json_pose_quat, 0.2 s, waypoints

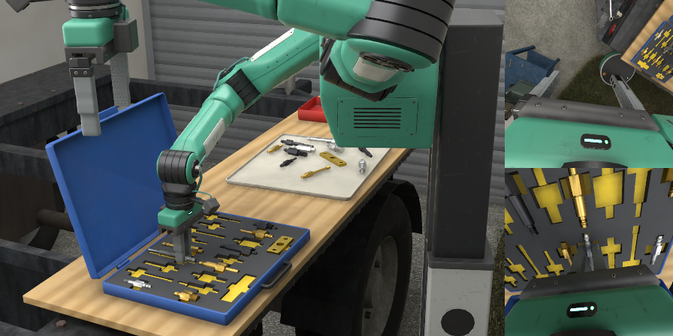R 461 -9 39, 1 0 -100, 32 95 0, 15. L 389 560 550, 0 0 -100, 0 -100 0, 110. Base. Camera 64 1437 827, 15 -92 -37, -99 -15 -4
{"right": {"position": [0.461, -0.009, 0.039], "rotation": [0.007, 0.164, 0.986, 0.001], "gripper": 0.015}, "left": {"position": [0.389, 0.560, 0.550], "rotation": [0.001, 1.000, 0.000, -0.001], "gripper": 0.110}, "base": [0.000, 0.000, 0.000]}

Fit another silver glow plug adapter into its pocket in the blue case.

{"right": {"gripper": 0.020}, "left": {"rotation": [0.000, 1.000, 0.000, 0.000]}, "base": [0.000, 0.000, 0.001]}
